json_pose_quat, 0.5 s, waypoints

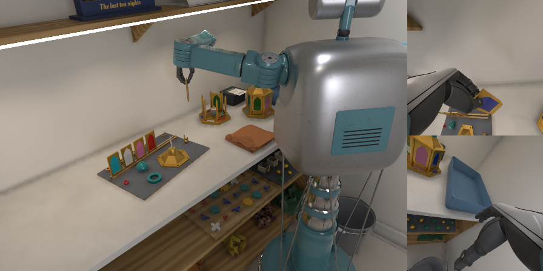R 399 -253 142, 0 0 -100, 100 0 0, 96, tips 15 -12 123, 21 106 124, 4 106 125. L 486 515 267, 0 3 -100, -17 -99 -3, 1, tips 15 -38 124, 21 -54 125, 4 -53 125. Base. Camera -878 512 733, 87 -4 -50, -8 -100 -6
{"right": {"position": [0.399, -0.253, 0.142], "rotation": [0.001, 0.707, 0.707, -0.001], "gripper": 0.096, "thumb": [0.015, -0.012, 0.123], "index": [0.021, 0.106, 0.124], "middle": [0.004, 0.106, 0.125]}, "left": {"position": [0.486, 0.515, 0.267], "rotation": [0.016, -0.996, 0.084, 0.001], "gripper": 0.001, "thumb": [0.015, -0.038, 0.124], "index": [0.021, -0.054, 0.125], "middle": [0.004, -0.053, 0.125]}, "base": [0.000, 0.000, 0.000]}

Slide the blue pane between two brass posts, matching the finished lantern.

{"right": {"rotation": [0.000, 0.707, 0.707, 0.000]}, "left": {"position": [0.570, 0.444, 0.272], "rotation": [0.016, -0.999, -0.032, 0.005], "gripper": 0.000, "thumb": [0.016, -0.047, 0.121], "index": [0.020, -0.049, 0.123], "middle": [0.004, -0.050, 0.123]}}
